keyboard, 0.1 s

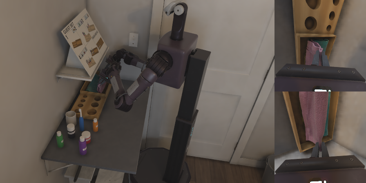R -173 1041 1785, -56 80 21, -82 -57 1, 8. L -201 1043 1570, -55 81 21, -82 -57 1, 7. Base. Camera 1160, 4 57 82, 100 -7 0

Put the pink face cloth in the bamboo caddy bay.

R> a7 f8 w1 l1 x1 L> a7 f7 w1 l1 x3
